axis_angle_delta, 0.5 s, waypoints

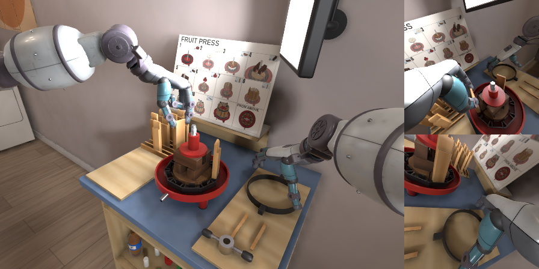R 833 -96 47, 0 0 -100, 51 86 0, 119, tips 22 -38 136, 30 153 137, 6 153 138. L 715 182 212, -6 -29 -95, -97 23 -1, 13, tips 22 -35 153, 23 -82 155, 9 -56 79. Base. Camera 273 -244 489, 70 54 -47, 63 -78 5

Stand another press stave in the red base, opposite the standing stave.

right position: 0.0 0.0 0.0; thumb: 0.0 0.0 0.0; index: 0.0 0.0 0.0; middle: 0.0 0.0 0.0
left position: 0.1 0.0 -0.7; rotation: 0.34 -0.94 0.03 0.1; gripper: 0.0; thumb: 0.2 -1.6 -0.4; index: 0.2 1.6 -0.4; middle: 0.0 0.0 0.0
base: 0.0 0.0 0.0
